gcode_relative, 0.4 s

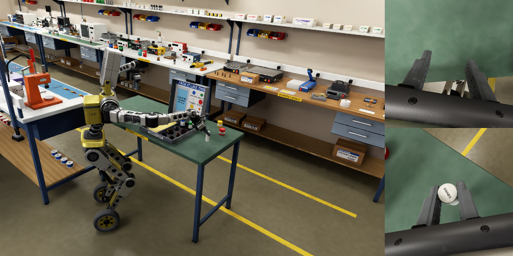R 709 -345 111, 64 -9 -76, -13 -99 0, 24. L 291 339 252, 0 0 -100, 26 -97 0, 51. Base. Camera 6 -1975 1019, 30 85 -44, 95 -31 5

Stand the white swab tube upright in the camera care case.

T1 G91 G1 X-33.5 Y65.8 Z4.6 A0.2 B0.2 C7.2 S13.7
